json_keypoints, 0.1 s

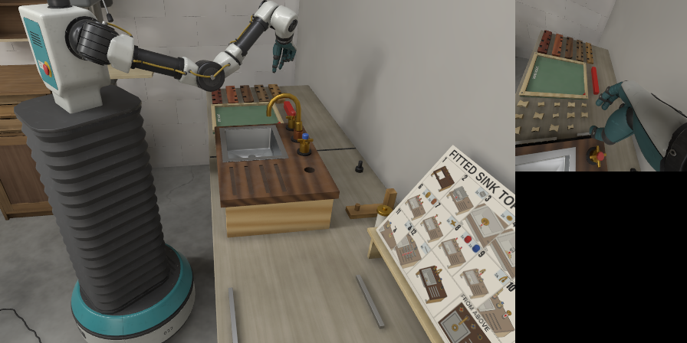R 617 -321 377, -9 18 -98, 90 44 0, 40, tips 15 19 125, 24 74 126, 7 74 125, -10 40 66, -22 39 59. Base. Camera -419 -1263 786, 60 60 -54, 71 -70 1
{"arm": {"points": [627.7, -342.6, 494.5, 590.2, -334.2, 377.0, 643.9, -307.9, 376.9], "thumb": [14.5, 19.2, 124.5], "index": [23.7, 74.1, 125.7], "middle": [6.7, 73.9, 125.2], "ring": [-9.8, 40.4, 65.6], "little": [-21.6, 39.4, 59.2]}, "base": [0.0, 0.0, 0.000]}

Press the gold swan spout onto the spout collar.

{"arm": {"points": [627.8, -342.6, 494.5, 590.4, -334.1, 377.0, 643.9, -308.0, 376.9], "thumb": [14.6, 19.3, 124.5], "index": [23.7, 73.5, 125.8], "middle": [6.7, 74.0, 125.2], "ring": [-9.8, 40.4, 65.7], "little": [-21.4, 38.9, 58.5]}, "base": [-19.5, -37.9, 0.037]}
